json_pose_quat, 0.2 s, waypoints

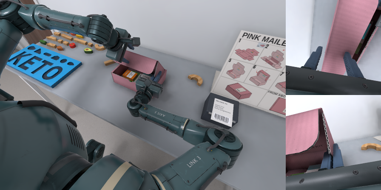R 548 -108 874, 100 -3 5, -3 -100 3, 2. L 520 30 955, 61 0 -79, -79 0 -61, 54. Base. Camera 114 -257 1303, 53 29 -80, 46 -89 -1
{"right": {"position": [0.548, -0.108, 0.874], "rotation": [0.022, 0.690, 0.003, 0.723], "gripper": 0.002}, "left": {"position": [0.520, 0.030, 0.955], "rotation": [0.230, -0.670, 0.667, -0.229], "gripper": 0.054}, "base": [0.000, 0.000, 0.000]}

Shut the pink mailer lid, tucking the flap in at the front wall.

{"right": {"position": [0.549, -0.108, 0.874], "rotation": [0.024, 0.693, 0.003, 0.720], "gripper": 0.000}, "left": {"position": [0.530, 0.030, 0.941], "rotation": [0.230, -0.668, 0.669, -0.228], "gripper": 0.047}}
